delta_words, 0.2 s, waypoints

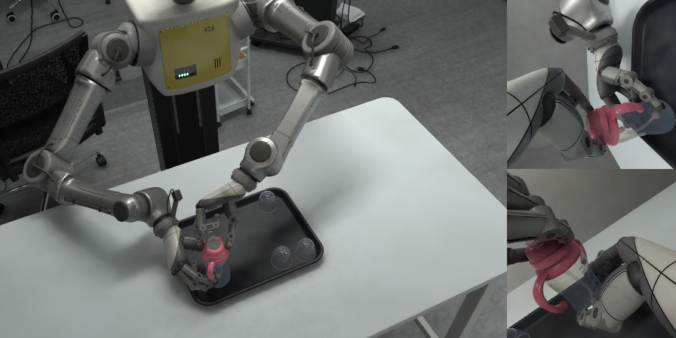R -104 1167 759, 87 44 -20, -22 0 -98, 49, tips 13 16 134, 26 81 136, 7 82 135, -11 47 60. L -101 1069 769, -4 63 -78, 100 2 -3, 28, tips 13 -19 134, 16 -78 135, 7 -47 75, -11 -44 67. Camera 1207, -1 73 68, 100 1 0

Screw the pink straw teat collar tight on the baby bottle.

R right 0 tipaway 0 close 15t504544486i498480495m499478493r500499500 L right 1 down 1 tipaway 1 cw 9 close 16t500484497i502515497m500500500r500499499
